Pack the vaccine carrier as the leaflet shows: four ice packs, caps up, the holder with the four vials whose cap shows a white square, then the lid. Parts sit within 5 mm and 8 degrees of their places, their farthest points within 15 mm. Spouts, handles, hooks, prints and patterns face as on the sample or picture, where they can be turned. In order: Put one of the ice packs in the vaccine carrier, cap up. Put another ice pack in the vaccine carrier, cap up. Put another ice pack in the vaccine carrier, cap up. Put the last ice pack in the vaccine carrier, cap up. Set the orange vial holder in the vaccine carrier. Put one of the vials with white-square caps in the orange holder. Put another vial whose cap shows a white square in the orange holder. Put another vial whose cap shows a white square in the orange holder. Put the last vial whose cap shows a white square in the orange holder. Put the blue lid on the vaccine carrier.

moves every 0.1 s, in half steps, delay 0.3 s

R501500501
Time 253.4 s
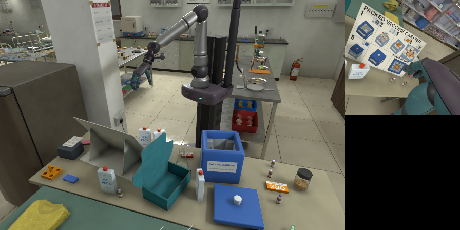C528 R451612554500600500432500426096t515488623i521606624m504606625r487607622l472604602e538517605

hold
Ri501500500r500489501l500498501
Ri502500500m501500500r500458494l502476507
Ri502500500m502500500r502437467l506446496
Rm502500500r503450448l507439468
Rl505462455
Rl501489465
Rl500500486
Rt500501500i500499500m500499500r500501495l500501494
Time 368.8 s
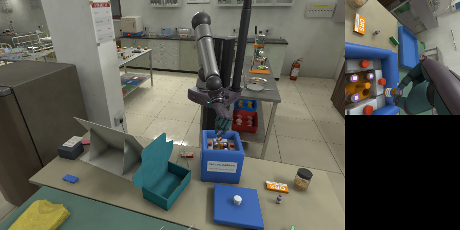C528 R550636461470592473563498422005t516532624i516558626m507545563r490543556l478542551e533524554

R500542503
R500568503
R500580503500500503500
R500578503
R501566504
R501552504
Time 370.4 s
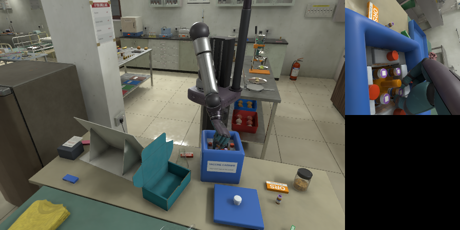C528 R550659461468591474563500422006t515531624i516559626m507545563r490543556l478542551e530535536

Rt500497500i500503500
Rt501496500i500504500
hold
Rt500497500
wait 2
R499496501
R499492501t499498500
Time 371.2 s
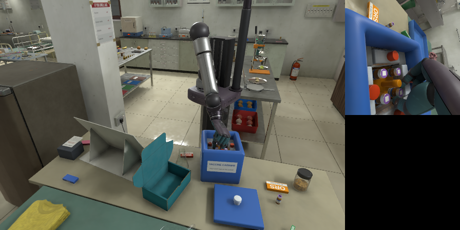C528 R550659461468591474563500422011t516528624i516563626m507545563r490543556l478542551e530535536

R499480501
R499464501
R501434499
R503408494500502500500t500495500i499508499m500499503r500498502l500498502
R507394476501508499500t500491500i500513499r500499504l500499503
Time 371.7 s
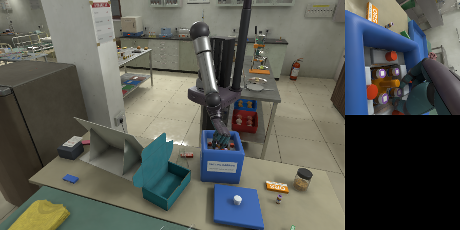C528 R550656461468591474563500422013t515526624i516563626m507545563r490543556l478542551e530534538

R511400458503514497500i500512500m500499507r500497505l501498506
R520430432503522497500m500500506r500499506l500500504
R524462414503528494500i500502500m500500506l500500502
R531500398501532496500m500500504r500501503l500500502
R531528390501536496500r500500502
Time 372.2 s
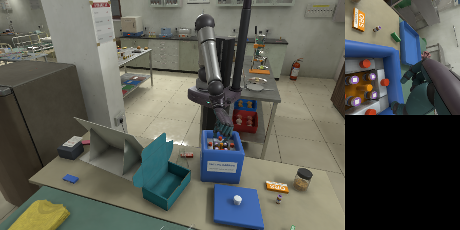C528 R551639455468592477558500418027t515518624i515576626m507544570r490540561l478540556e541526547

R532552388501536496500r500500502
R532568391501534496500r500500502l501500501
R530580397501532496500
R528588401500532497500
R525596407499530496500l500499501
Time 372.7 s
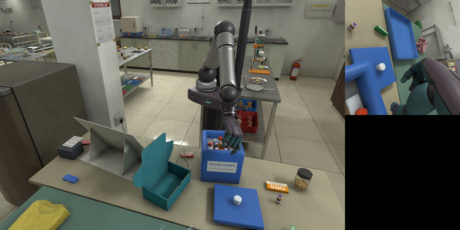C528 R557645433467594488536501407028t515517624i515576625m507544574r490540565l478540558e566537531

R524600411499528496500
R521602419499526496500
R518600428500524497500
R516586448500518497500
R510568467
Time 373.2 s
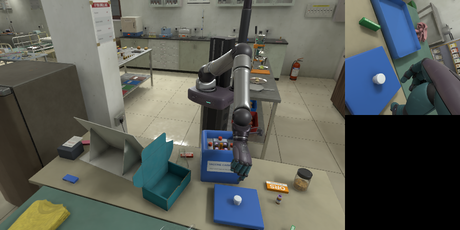C528 R562664414468595495516501401028t515517624i515576625m507544574r490540566l478539559e583563515

R504542484499506499500e513558487
hold
hold
hold
hold
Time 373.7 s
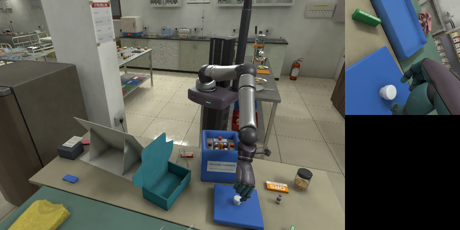C528 R564677406469595498507501400028t515517624i515576625m507544574r490540566l478539559e588581510

R500516503t500501500i500499500
R500532503t500500501i499500500
R500548503499500499500
R500548503t500505500i500495500
R499538504
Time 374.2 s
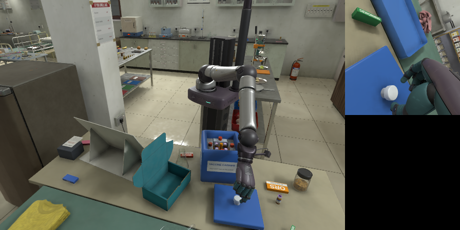C528 R564680406469595498507501400028t515517624i515576625m507544574r490540566l478539559e588583509

R500524503t500505500
Rt500504500i500495500
Rt500504500
Rt500504500i500496500
Rt500504500i500495500
